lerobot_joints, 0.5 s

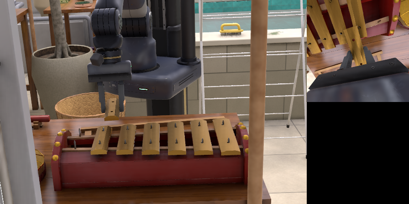R joints -22 42 79 2 49 -9, 551 206 135, 14 9 -99, 50 -87 -1, 37. Torso joints 472. Base. Camera 1581 895 585, -83 -45 -34, -47 88 -5
{"j1.pos": -22.0, "j2.pos": 42.4, "j3.pos": 78.9, "j4.pos": 2.2, "j5.pos": 49.3, "j6.pos": -9.1, "grip.pos": 33, "t1.pos": 472.4, "forward.pos": 0.0, "left.pos": 0.0, "turn_left.pos": 0.0}

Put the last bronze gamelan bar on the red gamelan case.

{"j1.pos": -16.6, "j2.pos": 54.7, "j3.pos": 55.7, "j4.pos": 2.9, "j5.pos": 60.3, "j6.pos": -12.9, "grip.pos": 15, "t1.pos": 472.6, "forward.pos": 0.0, "left.pos": 0.0, "turn_left.pos": 0.0}
